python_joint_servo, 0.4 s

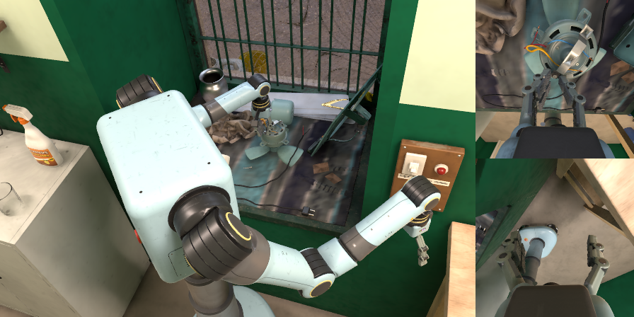R joints 30 0 86 0 -115 0, 516 -241 248, 0 0 -100, 0 -100 0, 104. L joints 15 30 78 29 -93 39, 441 460 136, 1 0 -100, 71 -70 0, 16. Torso joints 553. Camera -49 -677 1342, 21 65 -73, 90 -43 -12
right.servo_j([0.518, -0.001, 1.503, -0.001, -2.010, 0.000])
right.gripper.move(0.104)
left.servo_j([0.255, 0.518, 1.357, 0.501, -1.619, 0.688])
left.gripper.move(0.016)
torso.move(0.553)

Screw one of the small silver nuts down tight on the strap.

left.servo_j([0.260, 0.515, 1.353, 0.500, -1.616, 1.048])
left.gripper.move(0.009)
